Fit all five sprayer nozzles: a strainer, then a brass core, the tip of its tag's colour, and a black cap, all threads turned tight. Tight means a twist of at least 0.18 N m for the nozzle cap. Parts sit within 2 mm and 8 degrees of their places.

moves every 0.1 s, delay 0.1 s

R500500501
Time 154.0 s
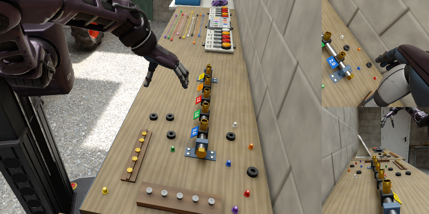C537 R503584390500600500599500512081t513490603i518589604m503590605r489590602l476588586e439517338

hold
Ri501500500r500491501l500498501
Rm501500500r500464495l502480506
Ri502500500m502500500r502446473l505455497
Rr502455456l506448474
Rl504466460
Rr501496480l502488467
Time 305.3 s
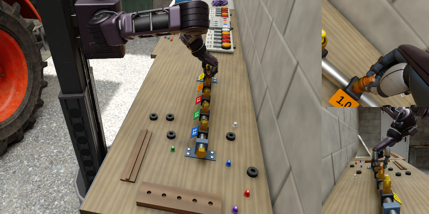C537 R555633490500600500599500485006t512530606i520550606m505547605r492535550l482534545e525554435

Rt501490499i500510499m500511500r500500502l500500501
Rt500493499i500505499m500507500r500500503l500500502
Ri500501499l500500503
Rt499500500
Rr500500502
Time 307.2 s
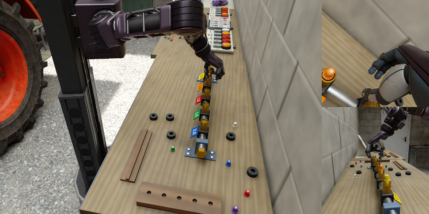C537 R556626472500600500597500477025t513520605i520558605m505558605r492534555l482533550e518550421

R504507446500505500500e473518455
R505508445499505500500e470528454
R505509445499504500500e467531457
R505509445499505500500e466528463
R505508445500505499500e465524468
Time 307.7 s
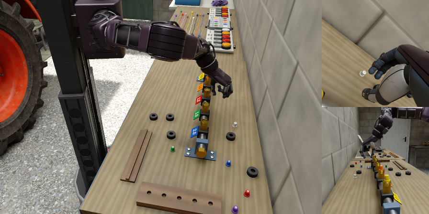C537 R559630444500600500595501470025t513520605i520558605m505558605r492534555l482533550e504559400

R505508446500505499500e467519474
R505509445500505500500
R505510446499505500500
R505511446499505500500
R505511445499505499500
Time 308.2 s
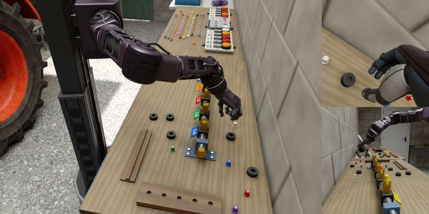C537 R561635416500600500592500462025t513520605i520558605m505558605r492534555l482533550e488568388

R505510445500505499500
R504510446500505500500
R505510447500505500500
R505511446499505500500
R506511446499505499500
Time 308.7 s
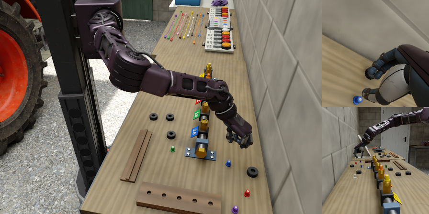C537 R563641388500600501589501454025t513520605i520558605m505558605r492534555l482533550e481571384

R505511446499504499500
R505510449500505500500
R504509453500505500500
R504507463499504500500
R503505474499503499500
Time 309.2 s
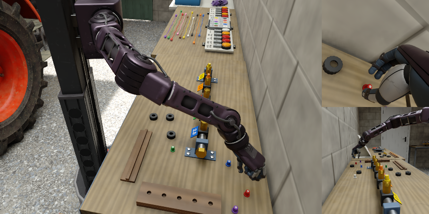C537 R565647362500600501585501447025t513520605i520558605m505558605r492534555l482533550e484574386

R501502487
hold
hold
hold
hold
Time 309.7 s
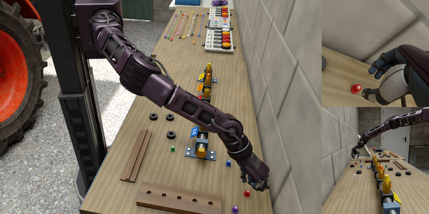C537 R566648357500600500584500446025t513520605i520558605m505558605r492534555l482533550e487576387

hold
R499500502
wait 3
R499507502t500503499m500499499
R498516501t500507499i499498500m500497499r500500498l501500499
R498521501t500502500i500501500m500499500r499500500l501500500
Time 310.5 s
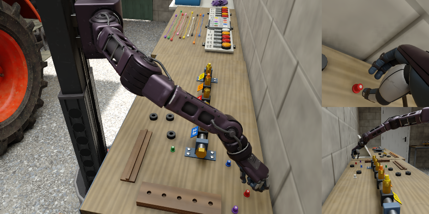C537 R566650357500600500584500446023t513522604i520558605m505557605r492534555l482533550e487576387

R499521501t500505499i500499500m500498500r500500499l500500499
R499516502t500499501i500498501m500499501r500500501l500500501
R499510502t500502500i500499500m500499500l500501500
R499505501t500498501i500498500l500500501
R499503501
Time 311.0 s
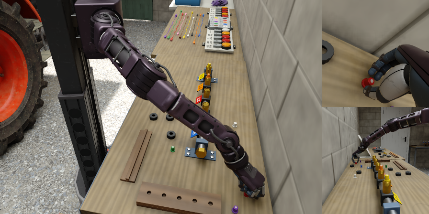C537 R566658357500600500584500446018t513525604i520556605m505555605r492534555l482533550e491581389

hold
hold
hold
Rt500506500i500496500m500496500
hold
Rt500506500i500495500m500496500
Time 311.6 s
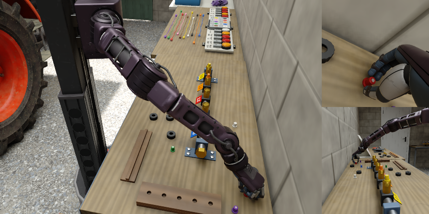C537 R566659357500600500584500446015t513526605i520553605m505553605r492534555l482533550e491581390

Rt500505500i500495500m500496500
Rt500505500i500495500m500496500
Rt500501500i500500499m500496501
Rt500500499i500501499m500495500
Rt501506498i499496499m500499499
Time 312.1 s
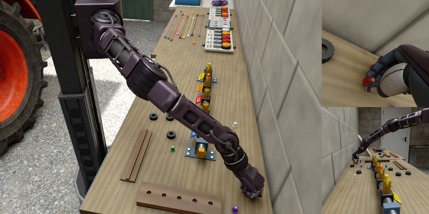C537 R566659357500600500584500446007t512530605i520550605m505548606r492534555l482533550e491581390

Rt501510497i499494499r500501498l500500498
Rt500509498i499495500r500500498l501500498
Rm500499499r500500497
Rt501506499i499495499m500497499r500500498l501500498
hold
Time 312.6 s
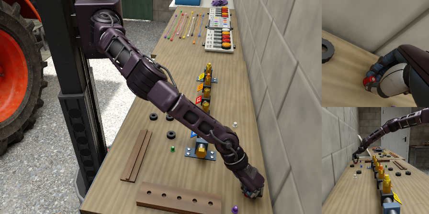C537 R566659357501600500584500446006t512531605i520550606m505549605r492534553l482533548e491581390

hold
hold
R498492508500499501500t502507498i499495498m500498499r500501499l500501499
R497484516500497501500
R495477530500494500500r500501499
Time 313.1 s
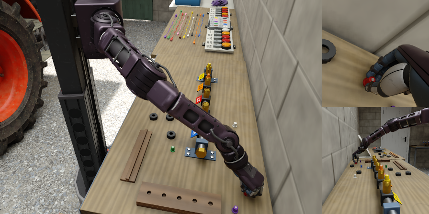C537 R565657359500600500584500446005t512531605i520549606m505548605r492534552l482533547e490580389

R492477542500493500500
R491477551500493500500t501508497r500500499
R490477555500493500500i499494498l500500499
R490478557500492500500
R490479558500492500500t502508498
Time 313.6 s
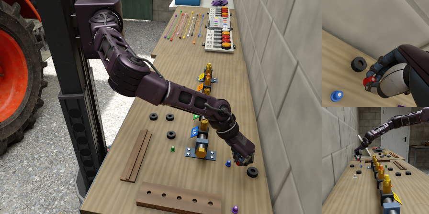C537 R562646380500600500590500456005t512531605i521549606m505548605r492535550l482534546e480574384

R491480558501492500500
R490481557501493501500
R490481558501492501500
R490482558500492500500
R490482558500492500500
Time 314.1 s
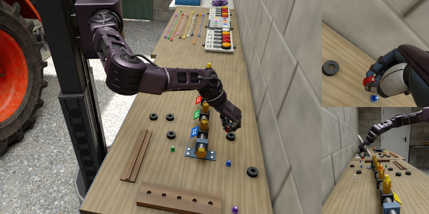C537 R558637409500600500595500469005t512531605i521549606m505548605r492535550l482534545e478573383

R491482557500493500500
R491483557501493501500
R490484558501493501500
R490485559500492500500
R490486558500492500500
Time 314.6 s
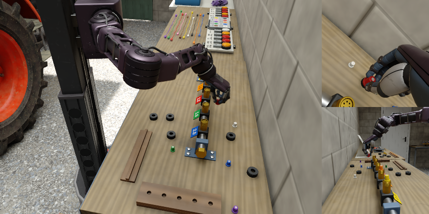C537 R553628437500600500598500481005t512531605i521549606m505548605r492535550l482534545e488571387

R491488556500492500500e534478525
R491491552500493501500e534472528
R493494542500494500500e527476526
R494499530501495501500e518489520
R496500516e508496508
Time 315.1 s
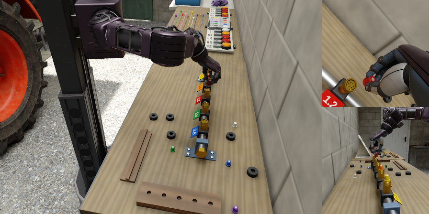C537 R550624462500600499600500493005t512531605i521549606m505548605r492535550l482534545e505563400

R498500506500499500500
hold
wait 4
R500499500
hold
hold
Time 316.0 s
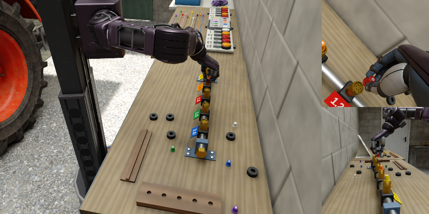C537 R550624464500600500600500495005t512531605i521549606m505548605r492535550l482534545e507562402

hold
R499512501
R498523501
R498523501
R499514501
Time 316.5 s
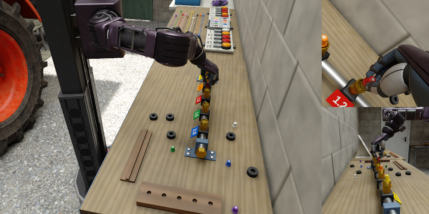C537 R549629464500600500600500494005t512531605i521549606m505548605r492535550l482534545e508564403

R499507501
R498505501t502506498i499495498m500499499r500500499
R499502501t501502500i500498500m500499500r500500499
Rt500499500i500501500m500501500r500500501
Rt500497500i500504500m500503500r500500501
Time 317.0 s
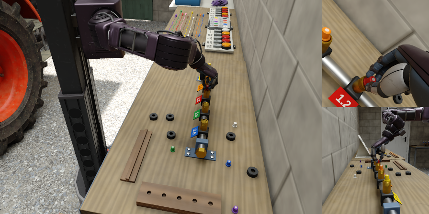C537 R549632464500600500600500494006t512531605i521549606m505549605r492535550l482534545e509567403

Rt500495500i500506500m500505500
Rt501490499i500509499m500511500r500500502l500500501
Rt501493499i499505499m500507500r500499502l500499502
Rm500503500r500499503l500498503
Rt500499500i499500500
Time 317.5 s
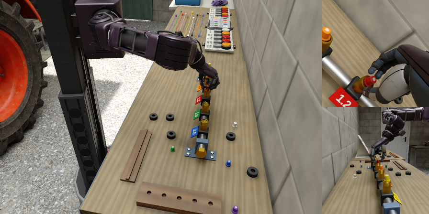C537 R549633464500600500600500495023t513522604i521557605m505558605r492534552l482533547e509567403

Rl500500501
Rr500500502l500500501
Ri500499500
Rl501500501
Rl500501501
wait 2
R500491500500501500500t500499500i500502500m500501500
R501483499500502500500
R505481492500503500500e493487494
